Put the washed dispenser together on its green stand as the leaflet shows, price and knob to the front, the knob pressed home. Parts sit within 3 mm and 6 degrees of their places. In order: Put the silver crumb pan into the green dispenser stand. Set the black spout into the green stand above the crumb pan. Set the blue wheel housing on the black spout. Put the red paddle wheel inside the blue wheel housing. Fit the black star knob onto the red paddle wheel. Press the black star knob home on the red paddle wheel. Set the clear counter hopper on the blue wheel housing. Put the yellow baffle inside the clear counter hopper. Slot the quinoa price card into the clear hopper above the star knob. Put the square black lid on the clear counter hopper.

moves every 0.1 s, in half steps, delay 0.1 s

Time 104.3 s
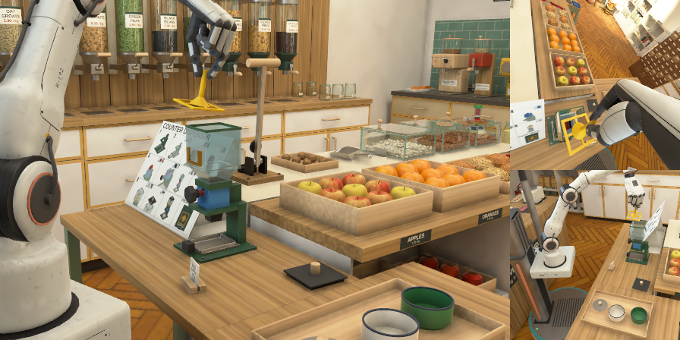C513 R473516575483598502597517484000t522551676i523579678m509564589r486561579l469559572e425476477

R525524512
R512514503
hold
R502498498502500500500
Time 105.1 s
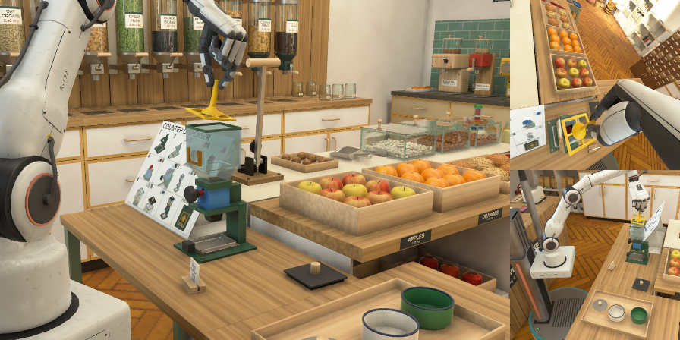C513 R478521578483598503597517484000t522551676i523579678m509564589r486561579l469559572e428479480

R500506496500502496500
R500510496498502496500
R500512494498502498500
R500512494500502498500
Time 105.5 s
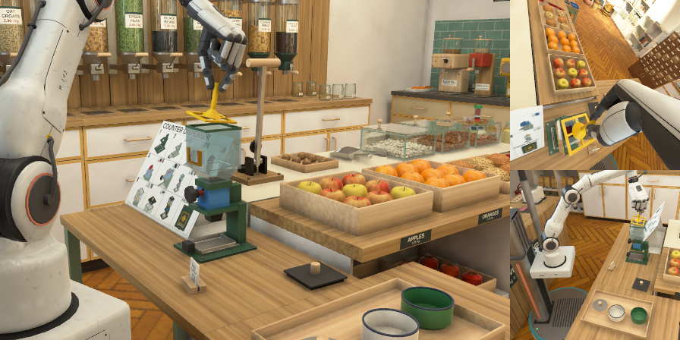C513 R478523577485599502597515482000t522551676i523579678m509564589r486561579l469559572e427478479

R502510496500502498500
R502506496
R504506496
R506504495
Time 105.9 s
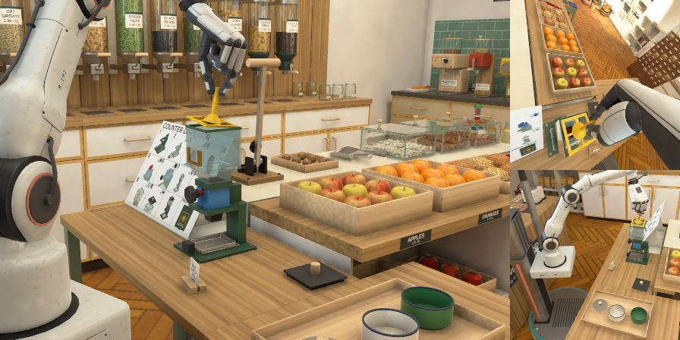C513 R478526577486599502597514481000t522551676i523579678m509564589r486561579l469559572e427478479

R504504496
R500506496500500498500
R496508498499500492500
R492508499499500490500
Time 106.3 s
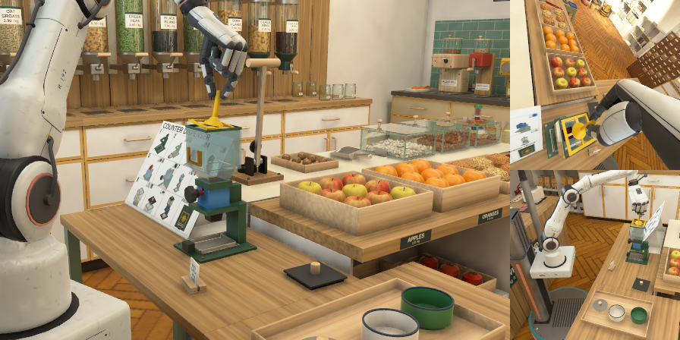C513 R479527577487599502597513481000t522551676i523579678m509564589r486561579l469559572e427477479

R488510499499500488500
R488510499499500488500
R490508499499500490500
R494504498499500494500
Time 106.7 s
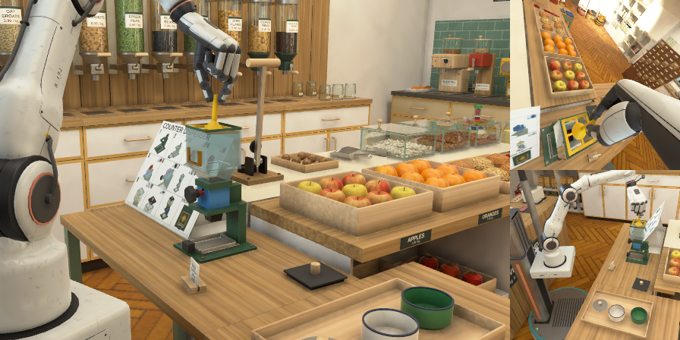C513 R477530577496600501598504481000t522551676i523579678m509564589r486561579l469559572e424476477

hold
hold
Rt501515496i502485495
hold
R500500498
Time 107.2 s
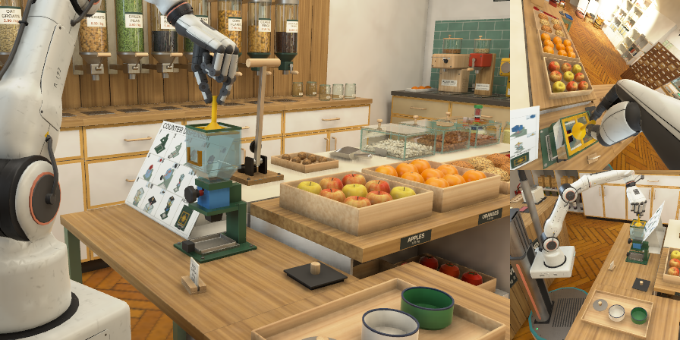C513 R476530577498600500598502481000t522551676i523579678m509564589r486561579l469559572e423476477

R498504498500500498500
R496510498498500496500
R494522498499500494500
R494534500499498494500
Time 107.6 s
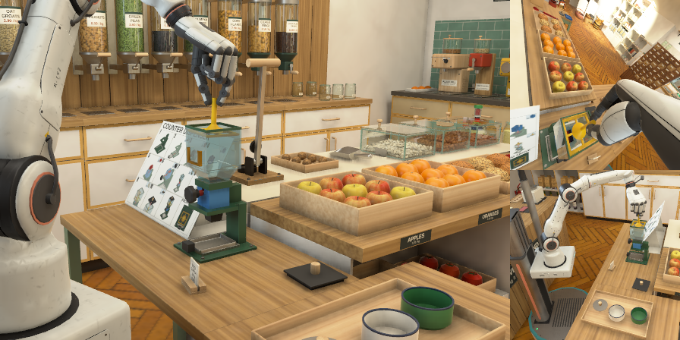C513 R476531577499600500598501481000t521551677i523579679m509564589r486561579l469559572e423476477

R494546498499498494500
R496554498
R498554498
R500548496
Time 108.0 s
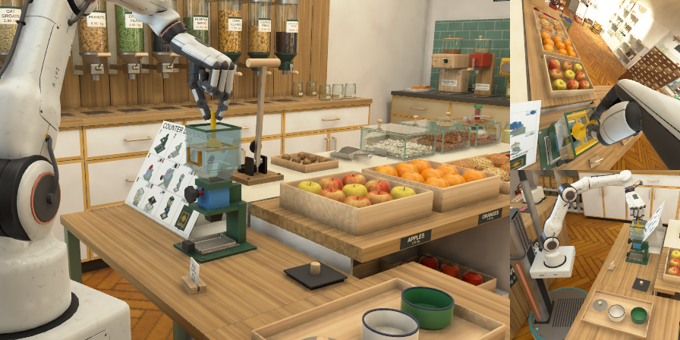C513 R475542578503600499598496482000t521551677i523579679m509564589r486561579l469559572e422476477

R500536496
R500526496
R502514496
R502506496
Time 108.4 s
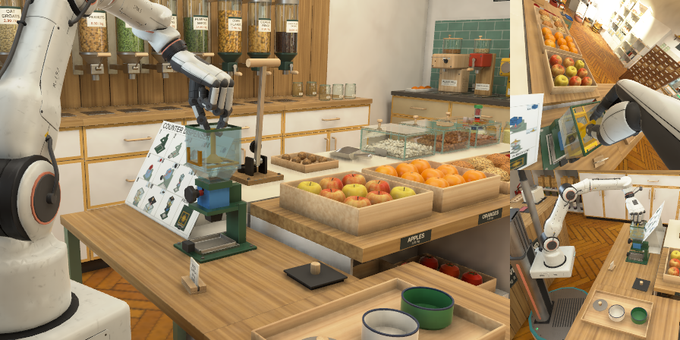C513 R475551578503600499598496482000t521551677i523579679m509564589r486561579l469559572e422476478

hold
R500498498500498500500
hold
hold
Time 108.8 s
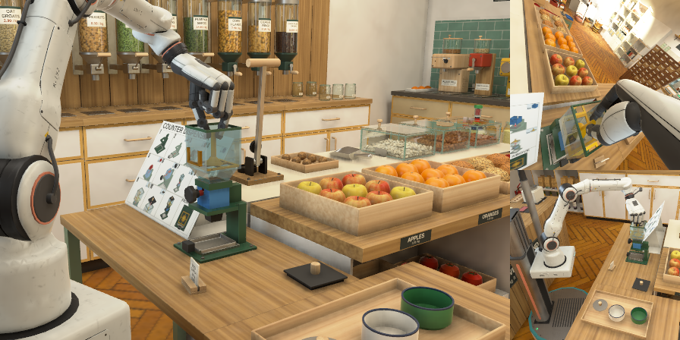C513 R475552578503600499598496483000t521551677i523579679m509564589r486561579l469559572e422476478

Rt502511497i502488496
Rt501504499i501496499
R500496496t500499500i500501500
Rt500499500i500501500
Rt500498500i500502500
Rt500498500i499502500
R500492496t500495499i499507499m500499502r500499502l500499502
R500486498t500494499i499508499m500501505
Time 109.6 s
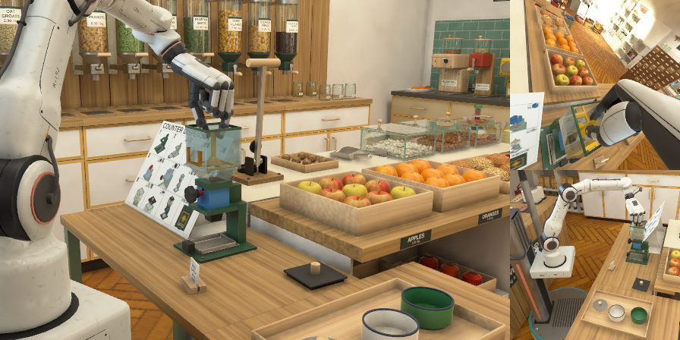C513 R475552578503600499598496483004t521548677i523582679m509564589r486561579l469559572e422476478

R500476498t500496500m500500507r500497508l501497507
R500470496m499498511r500498505l501499504
R500466496r500496506l502497505
R500466496m499500503r500498505l501498504
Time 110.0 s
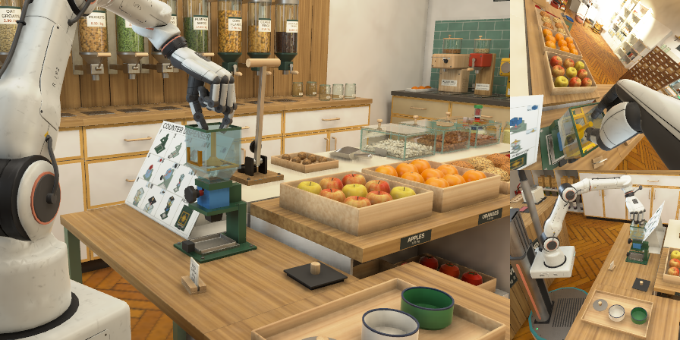C513 R475547578504600499599496483013t521543677i522590678m509563598r486558586l469556578e422476477

R500474498m500500503
R500484498m500500503r500500503l500500502
R500492496r500501502l501501502
Rm500500502r500501502
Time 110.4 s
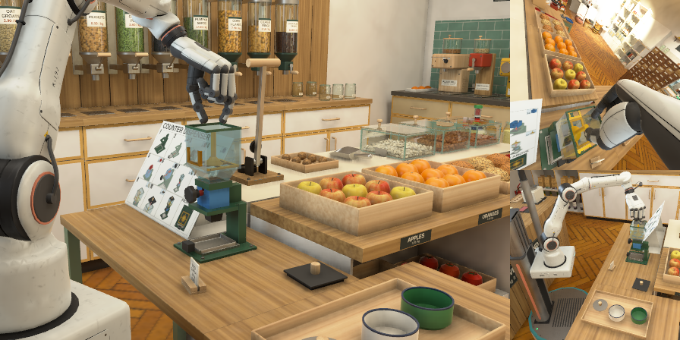C513 R475542578503600499599496483012t521543677i522591678m509562604r486556591l470554582e422476477

Rr500501502l500501502
hold
R500498496t500497500i499503500
R497488488t500491500i500508500m499500500
